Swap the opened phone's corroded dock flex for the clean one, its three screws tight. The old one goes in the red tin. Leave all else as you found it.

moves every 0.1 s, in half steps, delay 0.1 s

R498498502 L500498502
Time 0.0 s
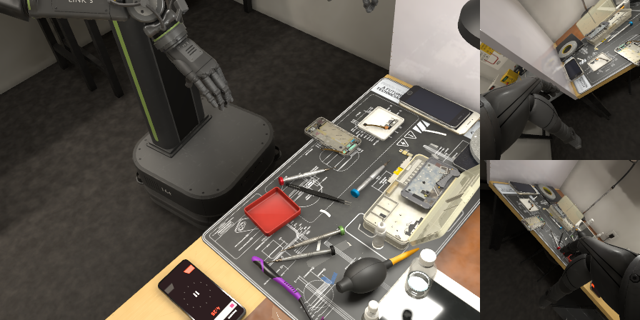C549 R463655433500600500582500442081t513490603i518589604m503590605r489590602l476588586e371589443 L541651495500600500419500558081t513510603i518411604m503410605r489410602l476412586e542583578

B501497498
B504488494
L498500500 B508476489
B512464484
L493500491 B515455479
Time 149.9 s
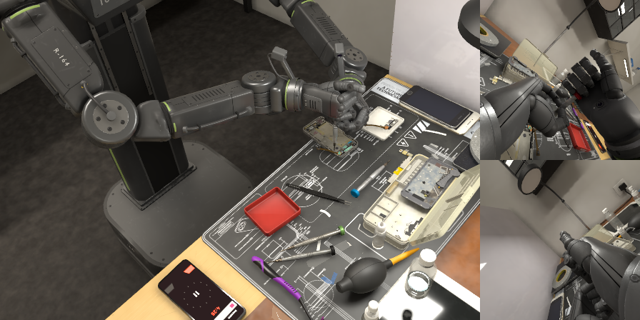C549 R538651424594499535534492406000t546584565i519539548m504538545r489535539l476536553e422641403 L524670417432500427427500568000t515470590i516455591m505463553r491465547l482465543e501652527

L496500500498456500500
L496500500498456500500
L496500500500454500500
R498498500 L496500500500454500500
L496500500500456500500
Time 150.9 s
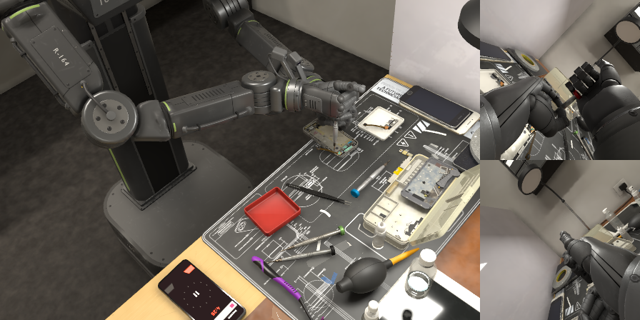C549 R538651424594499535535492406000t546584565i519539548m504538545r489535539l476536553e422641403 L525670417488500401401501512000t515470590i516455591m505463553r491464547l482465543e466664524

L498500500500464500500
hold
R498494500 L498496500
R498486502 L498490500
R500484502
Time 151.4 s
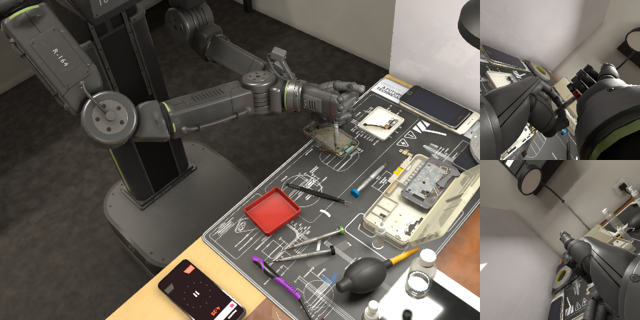C549 R538651424594499535534492406000t546584565i519539548m504538545r489535539l476536553e422641403 L525670417510500401401501490000t515470590i516455591m505463553r491464547l482465543e446663510

Rl500500499 L498492500
R498494500
hold
hold
Lt500495498i501506498
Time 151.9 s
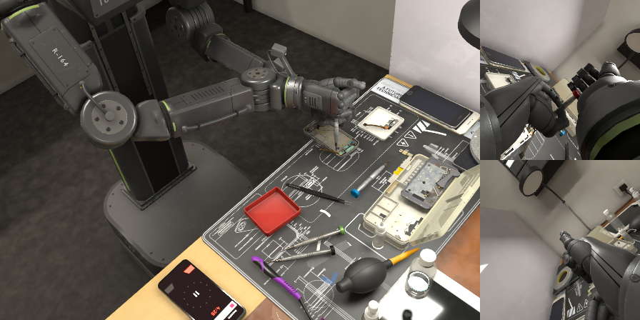C549 R538649424594499535534492406000t546584565i519539548m504538545r489535539l476536553e422641403 L525668416511500401401501489000t515470590i516455591m505463553r491464547l482465543e446663511

Lt500498499i500503499
Lt500501500i500500499
Li500499499
Lt500502500i500498500
Lt500502500i500498500
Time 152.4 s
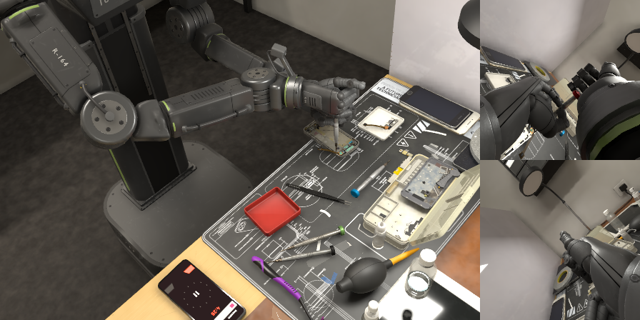C549 R538649424594499535534492406000t546584565i519539548m504538545r489535539l476536553e422641403 L525668416511500401401501489001t515472590i516454591m505463553r491464547l482465543e446663511

Lt500504501i500496500
Lt500507501i499491500m500501504r500500501l500500502
Lt500505500m500501506r500501505l500501503
Lt500502500i499494500m500501506r500500504l500502505
Lm500500505r500501503
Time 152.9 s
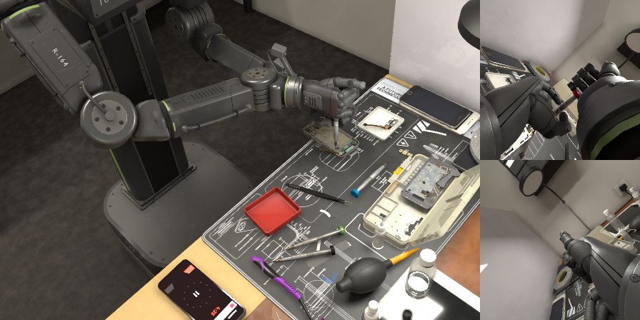C549 R538649424594499535534492406000t546584565i519539548m504538545r489535539l476536553e422641403 L525668416511500401401501489010t515478591i515446592m505464556r492465549l482465544e446663511

Lm500500504r500500502l500500502
Ll501500501
Lr500500502l501500501
hold
L499500512500504500500r500500502l500500502
L499502524500512500500
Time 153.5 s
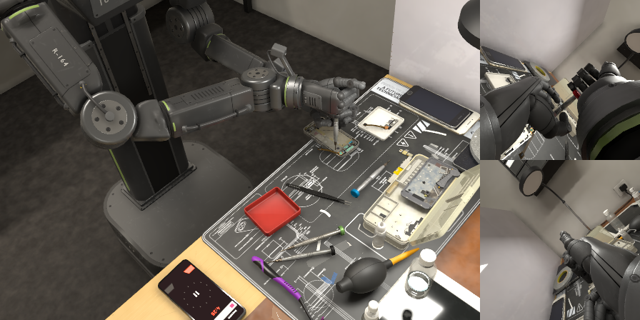C549 R538649424594499535534492406000t546584565i519539548m504538545r489535539l476536553e422641403 L525668416511500401401501489011t515478591i514443592m505464562r492465553l482467549e446663511

L506502534500516500500
L514500535500520500500r500501501
L531500525500520500500
L550500510500520500500
L560498495500520500500
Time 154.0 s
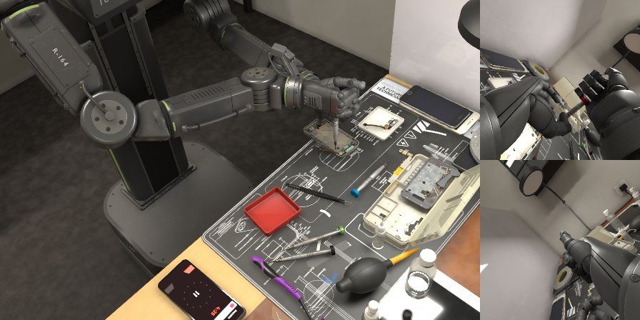C549 R538649424594499535534492406000t546584565i519539548m504538545r489535539l476536553e422641403 L527669422500500400400501500011t515478591i514443592m505464562r492466555l482467550e458664524

L560498481500520500500
L546498465500520500500
L526498449500520500500
L505498439502516500500
L491502439
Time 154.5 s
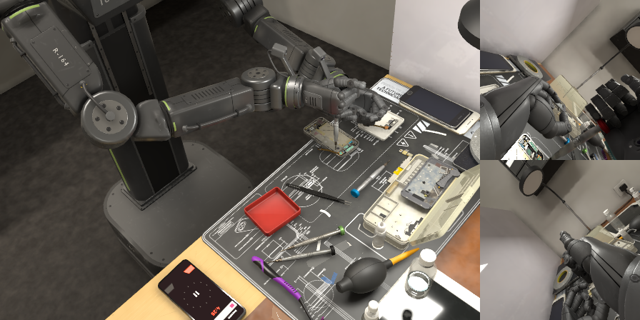C549 R538649424594499534534492406000t546584565i519539548m504538545r489535539l476536553e422641403 L538669417485499401401501515011t515478591i514443592m505464562r492466556l482467550e478662523

L487504455
hold
hold
hold
L498498500
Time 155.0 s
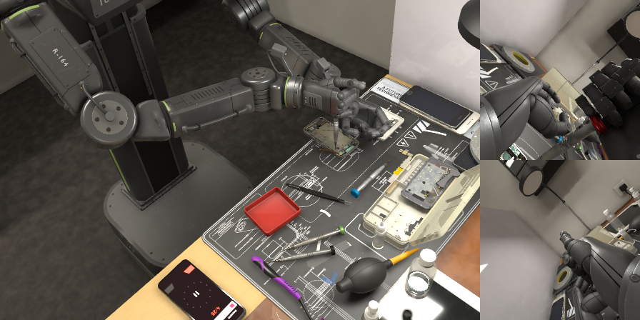C549 R538649424594499535534492406000t546584565i519539548m504538545r489535539l476536553e422641403 L536670408481500402402500519011t515478591i514443592m505464562r492466556l482467550e481662517

hold
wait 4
R498500500502500502500
hold
R500500500504500504500
R498500500502500502500
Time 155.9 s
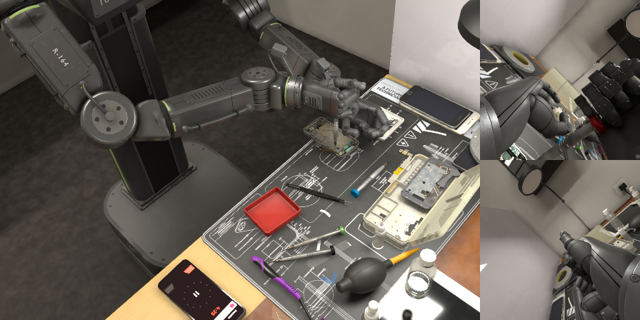C549 R538649424594499535534493406000t546584565i519539548m504538545r489535539l476536553e422641403 L537670408481500402402500519011t515478591i514443592m505464562r492466556l482467550e481661517

R498498500
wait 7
R500500500
R500502500
R500502500
R500502500
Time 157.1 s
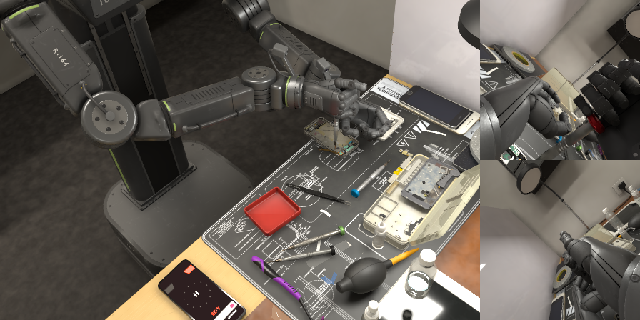C549 R538650424594499535534494406000t546584565i519539548m504538545r489535539l476536553e422641403 L537670408481500402402500519011t515478591i514443592m505464562r492466556l482467550e481661517

hold
R498500500
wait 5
R498500500
R498502500
hold
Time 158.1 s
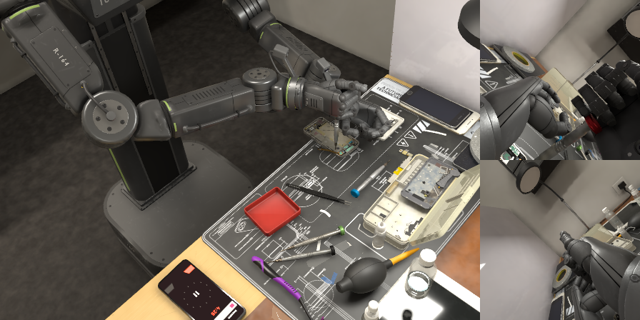C549 R538650423594499535534494406000t546584565i519539548m504538545r489535539l476536553e422641403 L537670408481500402402500519011t515478591i514443592m505464562r492466556l482467550e481661517

hold
hold
hold
hold
hold
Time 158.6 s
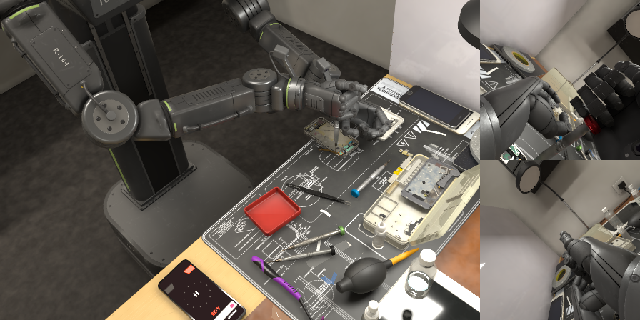C549 R538651424594500535534494406000t546584565i519539548m504538545r489535539l476536553e422641403 L537670408481500402402500519011t515478591i514443592m505464562r492466556l482467550e481661517

hold
R496496500
R496494500
hold
hold
hold
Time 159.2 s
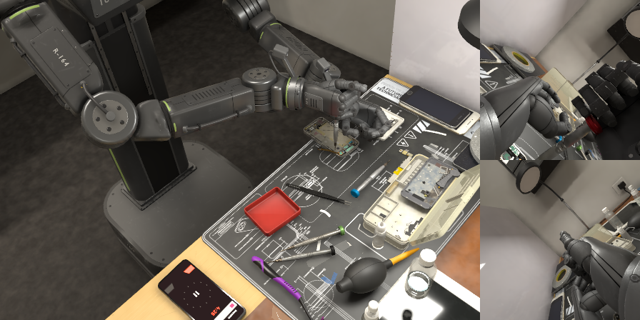C549 R538650424594500535534494406000t546584565i519539548m504538545r489535539l476536553e422641403 L537670408481500402402500519011t515478591i514443592m505464562r492466556l482467550e481661517

hold
hold
hold
hold
hold
hold
R498500500
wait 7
R498500502
R500502502
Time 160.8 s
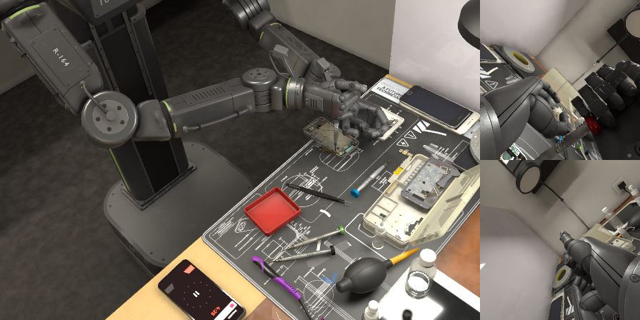C549 R538650423594499535534494406000t546584565i519539548m504538545r489535539l476536553e422641403 L537670408481500402402500519011t515478591i514443592m505464562r492466556l482467550e481661517

hold
hold
hold
hold
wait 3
R498496500
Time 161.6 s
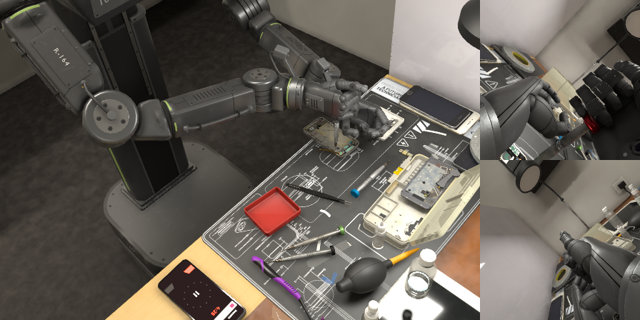C549 R539651424594500535534494406000t546584565i519539548m504538545r489535539l477536553e423641404 L537670408481500402402500519011t515478591i514443592m505464562r492466556l482467550e481661517

R498492500
hold
hold
hold
hold
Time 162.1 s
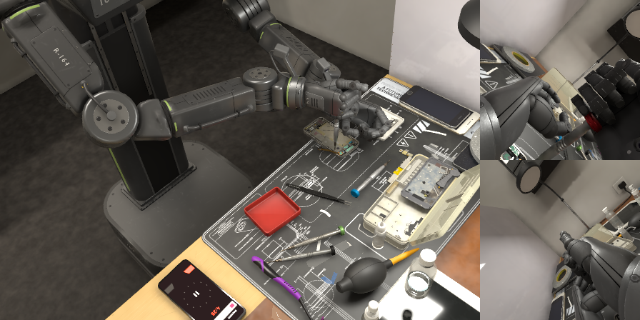C549 R539650424594500535534494406000t546584565i519539548m504538545r489535539l476536553e423641403 L537670408481500402402500519011t515478591i514443592m505464562r492466556l482467550e481661517

hold
hold
R496498500
hold
R496500500
hold
hold
R498500500
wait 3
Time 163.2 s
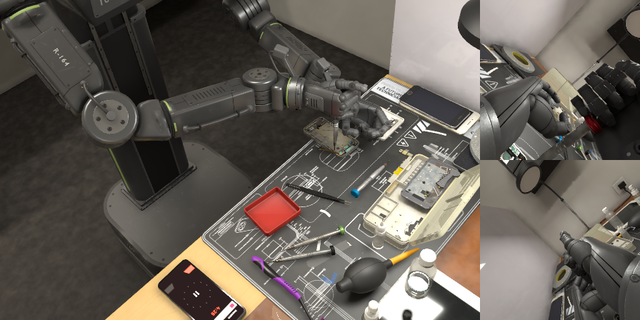C549 R539650424594499535534494406000t546584565i519539548m504538545r489535539l476536553e422641403 L537670408481500402402500519011t515478591i514443592m505464562r492466556l482467550e481661517

hold
hold
R500496502
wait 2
R500500500
R498500500
hold
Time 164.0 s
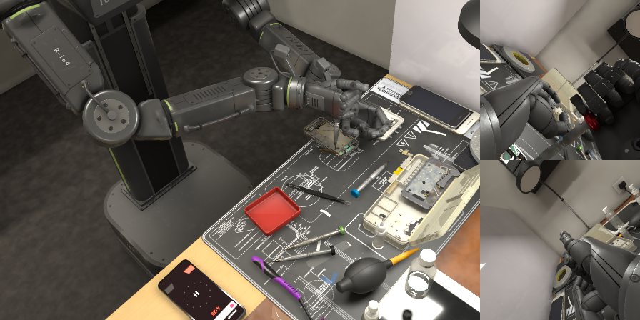C549 R539650424594499535534494406000t546584565i519539548m504538545r489535539l476536553e423641404 L537670408481500402402500519011t515478591i514443592m505464562r492466556l482467550e481661517

hold
hold
R498498500
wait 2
R498500500
R500502500
hold
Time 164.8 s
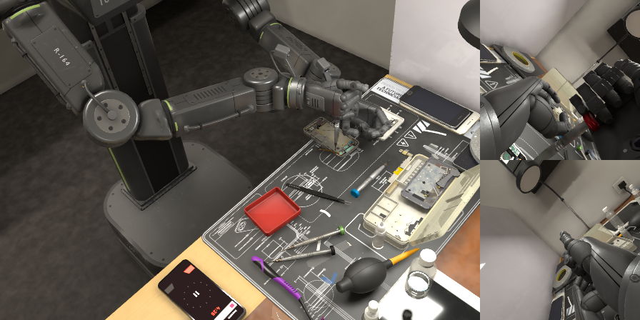C549 R539650424594499535534494406000t546584565i519539548m504538545r489535539l476536553e423641404 L537670408481500402402500519011t515478591i514443592m505464562r492466556l482467550e481661517

hold
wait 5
R496498500 L494498503
L491498507
L491498511
L495498513
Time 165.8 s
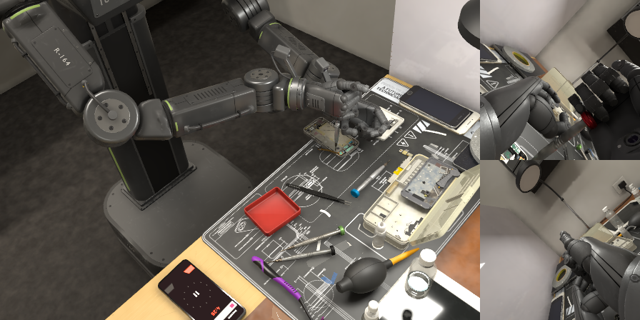C549 R539651424594500535534494406000t546584565i519539548m504538545r489535539l476536553e423641404 L536670409481501402402500519011t515478591i514443592m505464562r492466556l482467550e481662518

L497498512
L499498512t500501500
L499498512
L499500512
L500500514
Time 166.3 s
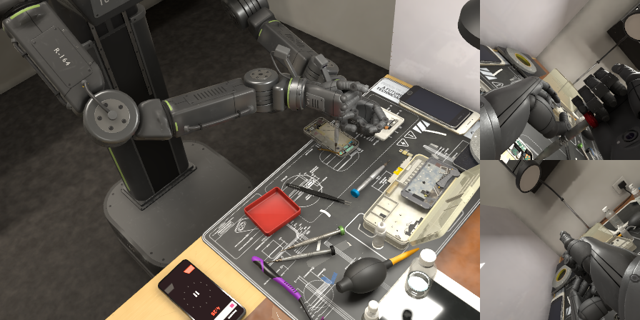C549 R539651424594500534534494406000t546584565i519539548m504538545r489535539l476536553e423641404 L536670411481501402402500519011t515477590i514443592m505464562r492466556l482467550e481662520

L500500514
L500498514t499502500
L499498512
L503498508
L506500501
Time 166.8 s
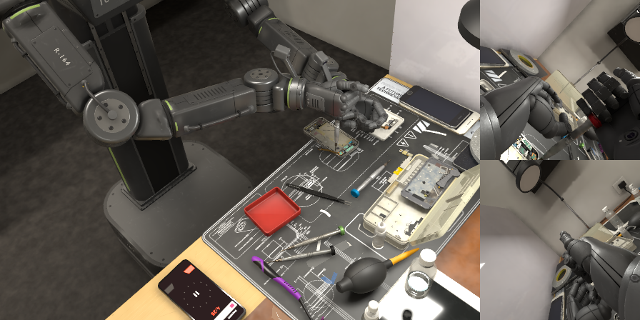C549 R539651424594500535534494406000t546584565i519539548m504538545r489535539l476536553e423641404 L536670414481500402402500519012t514478590i514443592m505464562r492466556l482467550e480661522

L507498489
L503498477t501499500
L499496470
L497498470
L496498478
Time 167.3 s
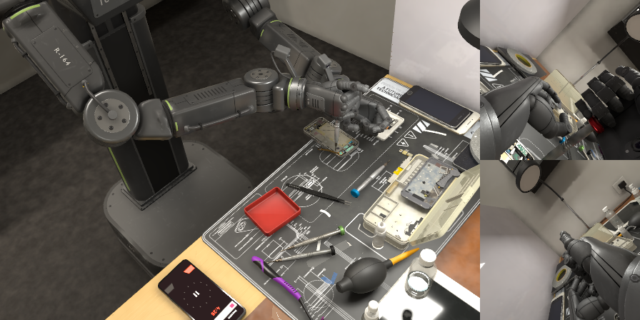C549 R539651424594500535534494406000t546584565i519539548m504538545r489535539l476536553e423641404 L537670410481500402402500519012t515478590i514443592m505464562r492466556l482467550e481661518

hold
hold
hold
hold
hold
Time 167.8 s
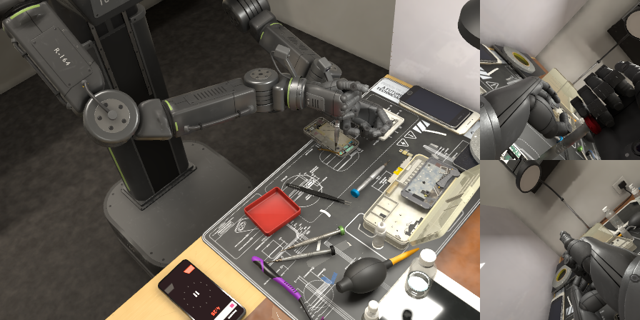C549 R539651424594500535534494406000t546584565i519539548m504538545r489535539l476536553e423641404 L537670409481500402402500519012t515478590i514443592m505464562r492466556l482467550e481661517

hold
hold
hold
hold
hold
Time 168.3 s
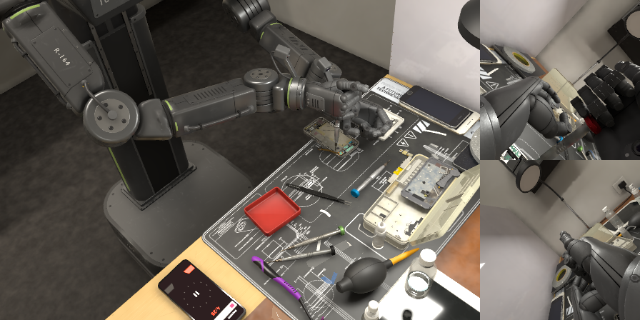C549 R539651424594500535534494406000t546584565i519539548m504538545r489535539l476536553e423641404 L537670409481500402402500519012t515478590i514443592m505464562r492466556l482467550e482661517

hold
hold
hold
hold
hold
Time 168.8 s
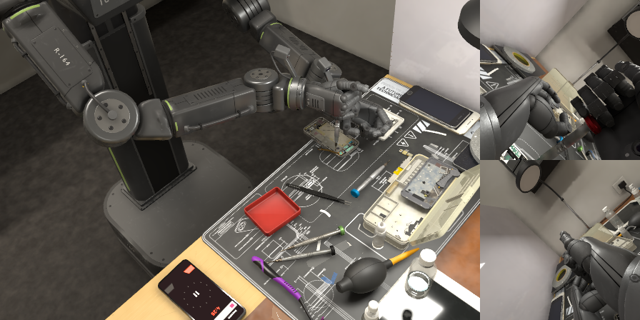C549 R539651424594500535534494406000t546584565i519539548m504538545r489535539l476536553e423641404 L537670409481500402402500519012t515478590i514443592m505464562r492466556l482467550e482661517

L490496501
L484496504
L487498508
L493498511
L497498512
L497498512t499501500
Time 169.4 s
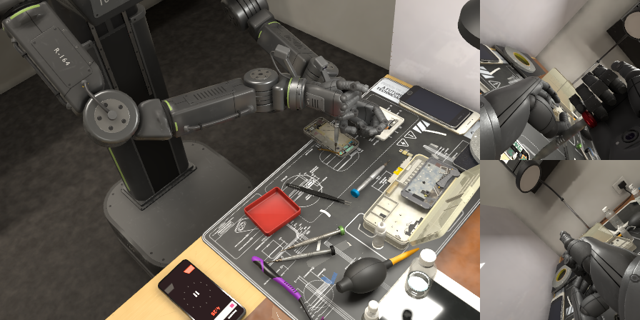C549 R539651424594500534534494406000t546584565i519539548m504538545r489535539l476536553e423641404 L536669410481501402402500519011t515477590i514443592m505464562r492466556l482467550e481662519

L497500512
L497500512
L499500512
L500500514t500502501
L500500514
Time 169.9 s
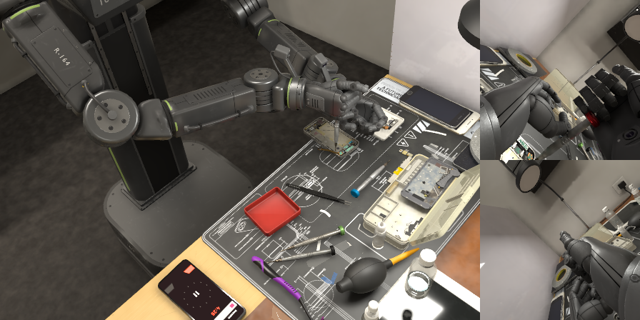C549 R539651424594500534534494406000t546584565i519539548m504538545r489535539l476536553e423641404 L536670413481501402402500519010t514477590i514443592m505464562r492466556l482467550e480662521

L499498512
L503498508t500503501
L506498501
L507498489t500501500
L501498478t500499499
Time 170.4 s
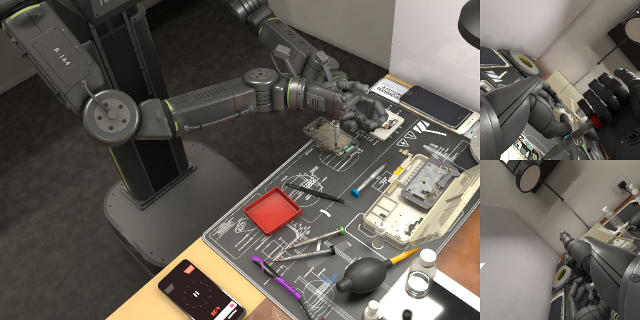C549 R539651424594500535534494406000t546584565i519539548m504538545r489535539l476536553e423641404 L537670414481500402402500519013t514480591i514443592m505464562r492466556l482467550e480661522

L497496470
L491496471
L488496481
L487496491
L492498503
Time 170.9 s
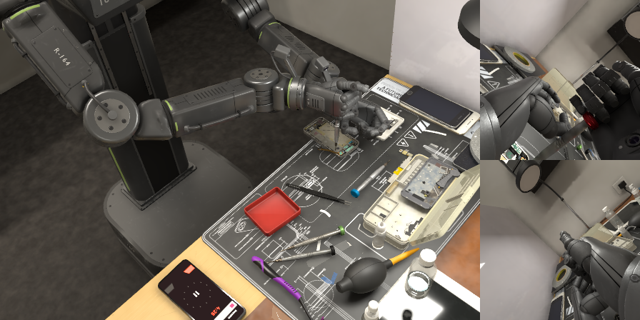C549 R539651424594500535534494406000t546584565i519539548m504538545r489535539l476536553e423641404 L536669409481500402402500519012t514478590i514443592m505464562r492466556l482467550e481662518

L495500509
R498498500 L497500512
L498500514
L500500514t500501501
L500500514
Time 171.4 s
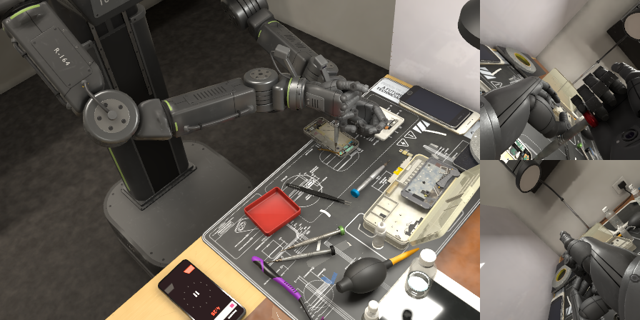C549 R539651424594500534534494406000t546584565i519539548m504538545r489535539l476536553e423641404 L536670411481501402402500519011t515477590i514443592m505464562r492466556l482467550e480662520

L499498512
L499498512t499502500
L499498512t499502500
L499500512
L503500508
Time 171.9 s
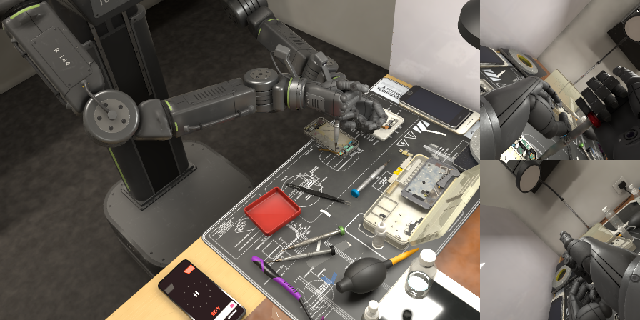C549 R539651424594500534534494406000t546584565i519539548m504538545r489535539l476536553e423641404 L536670414481500402402500519011t514478590i514443592m505464562r492466556l482467550e480662522

L506500501e508498497
L507498489e511498489
L504496479t500499500e510498479
L499496472e507500471
L497496470e505500471
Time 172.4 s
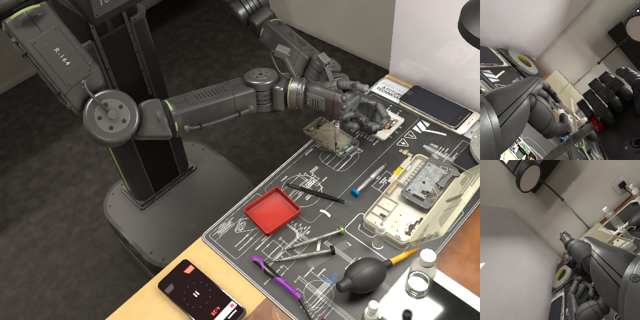C549 R539651424594500535534494406000t546584565i519539548m504538545r489535539l476536553e423641404 L537670412481500402402500519012t514479591i514443592m505464562r492466556l482467550e481661521

L496498478e504500479
Le503500488
hold
hold
hold
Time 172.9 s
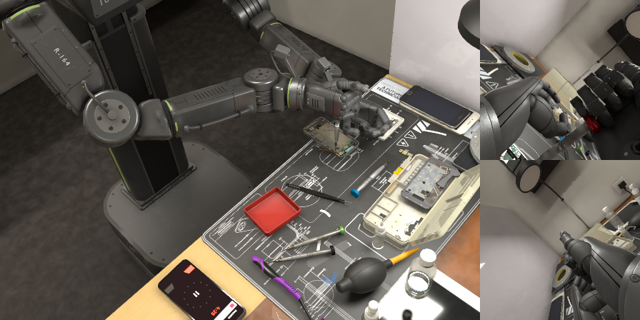C549 R539651424594500535534494406000t546584565i519539548m504538545r489535539l477536553e423641404 L537669409481500402402500519012t514478591i514443592m505464562r492466556l482467550e482661517

hold
hold
hold
hold
hold
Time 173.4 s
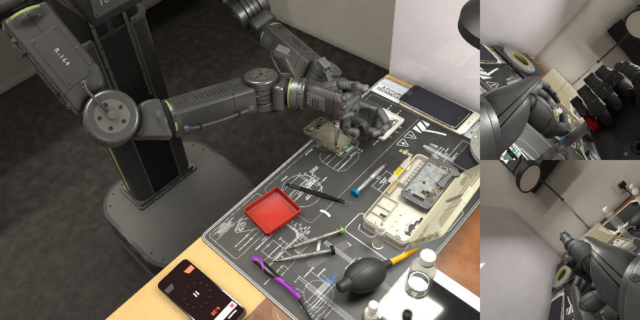C549 R539651424594500535534494406000t546584565i519539548m504538545r489535539l477536553e423641404 L537669409481500402402500519012t514478591i514443592m505464562r492466556l482467550e482661517

hold
hold
hold
hold
hold
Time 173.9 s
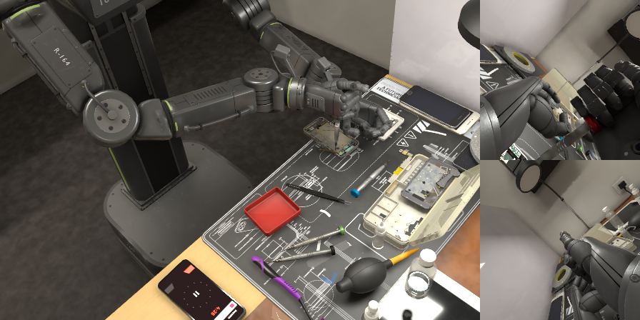C549 R539651424594500535534494406000t546584565i519539548m504538545r489535539l477536553e423641404 L537669409481500402402500519012t514478591i514443592m505464562r492466556l482467550e482661517

hold
hold
hold
hold
hold
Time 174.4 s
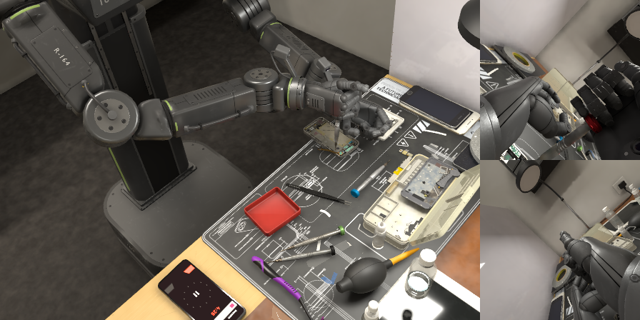C549 R539651424594500535534494406000t546584565i519539548m504538545r489535539l477536553e423641404 L537669409481500402402500519012t514478591i514443592m505464562r492466556l482467550e482661517

hold
hold
hold
hold
hold
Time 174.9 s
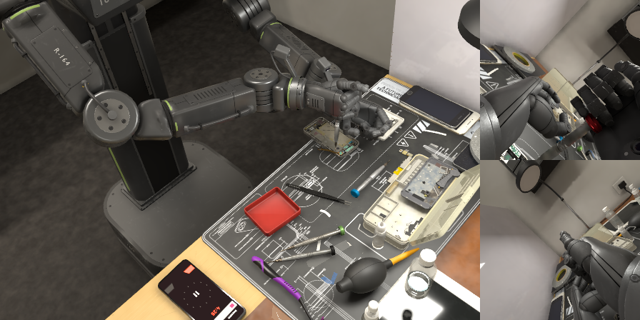C549 R539651424594500535534494406000t546584565i519539548m504538545r489535539l477536553e423641404 L537669409481500402402500519012t514478591i514443592m505464562r492466556l482467550e482661517

hold
hold
hold
hold
hold
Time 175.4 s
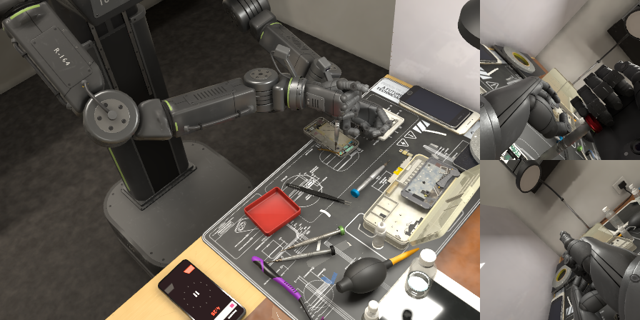C549 R539651424594500535534494406000t546584565i519539548m504538545r489535539l477536553e423641404 L537669409481500402402500519012t514478591i514443592m505464562r492466556l482467550e482661517

hold
L492498501
L486498504
L487498506
L491498509
L497498512
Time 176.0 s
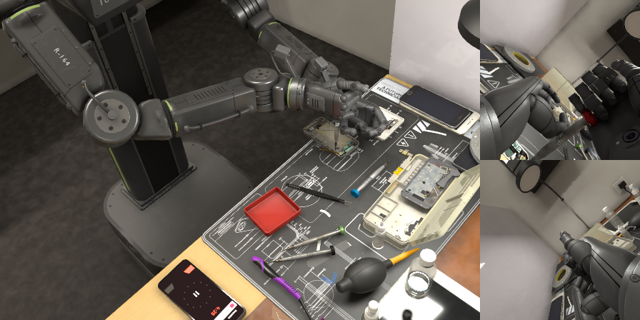C549 R539651424594500535534494406000t546584565i519539548m504538545r489535539l477536553e423641404 L535669409481501402402500519011t514477591i514443592m505464562r492466556l482467550e481662518

R498498500 L500498514
L500500514t501501500
L499500512t501502500
L499500512
L500498514t500502500
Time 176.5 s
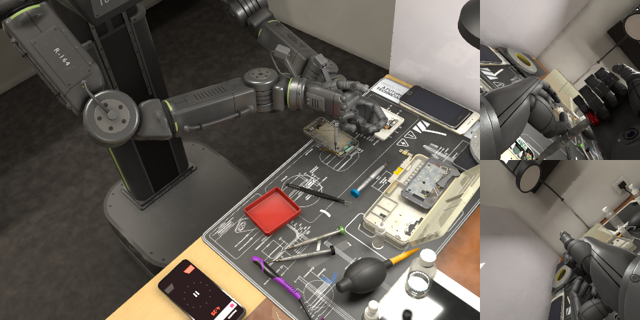C549 R539650424594500534534494406000t546584565i519539548m504538545r489535539l477536553e423641404 L536670412481501402402500519011t515477590i514443592m505464562r492466556l482467550e480662520

L500498514
L499498512
L503500508
L506500501t500499500
L507498489
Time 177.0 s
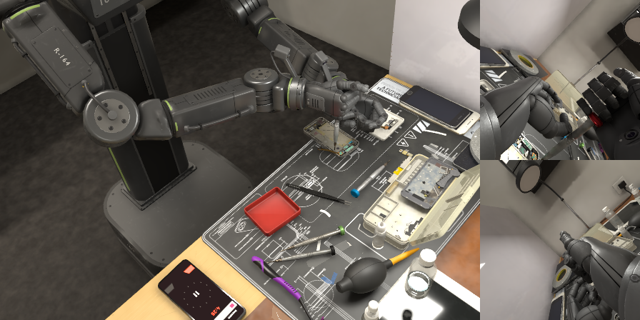C549 R539650424594500535534494406000t546584565i519539548m504538545r489535539l476536553e423641404 L536670414481500402402500519012t515479590i514443592m505464562r492466556l482467550e480662523

L503496477
L499496470
L497498470
L496498480
hold
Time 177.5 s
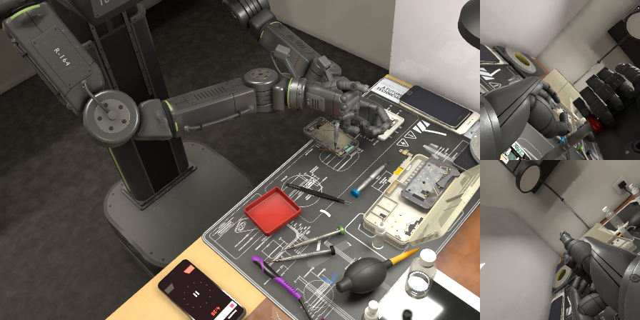C549 R539651424594499535534494406000t546584565i519539548m504538545r489535539l476536553e423641404 L537670409481500402402500519011t515478590i514443592m505464562r492466556l482467550e481662518

hold
hold
L498498500
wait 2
R496494500
R496492502
R498490500
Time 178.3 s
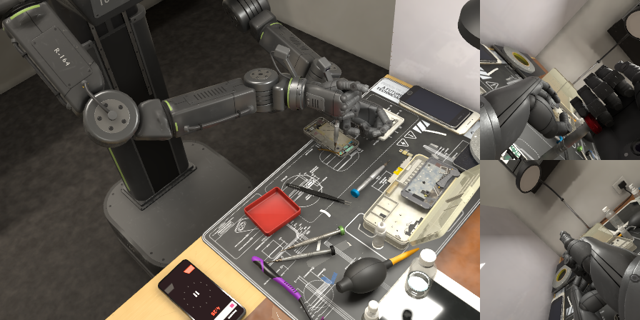C549 R539650424594499535534494406000t546584565i519539548m504538545r489535539l476536553e423641404 L537669409481500402402500519011t515478590i514443592m505464562r492466556l482467550e482661517

R498490500
R498492500
hold
hold
hold
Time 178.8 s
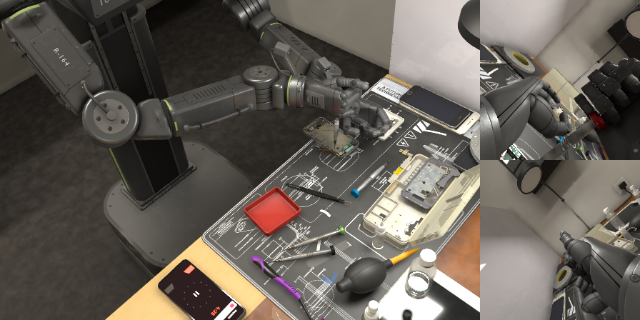C549 R539649424594499535534494406000t546584565i519539548m504538545r489535539l476536553e423641403 L537669409481500402402500519011t515478590i514443592m505464562r492466556l482467550e482661517

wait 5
R496502502502500498500 L496502502
R494508505504500496500 L495506507
R494510505504500496500 L495506509
R494508505504500498500 L497502510
R494504503
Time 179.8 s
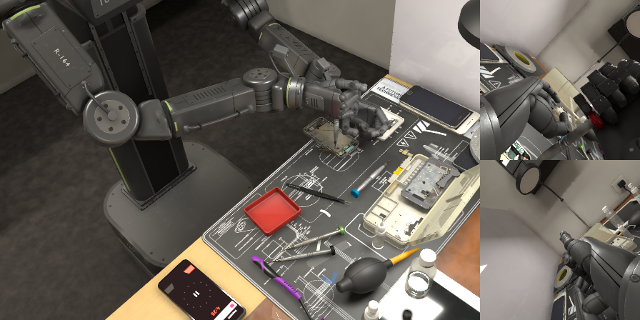C549 R539650424594497535534495406000t546584565i519539548m504538545r489535539l476536553e423641404 L537670410481500402402500519011t515478590i514443592m505464562r492466556l482467550e481662518

hold
hold
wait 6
R498500500
R498502500
hold
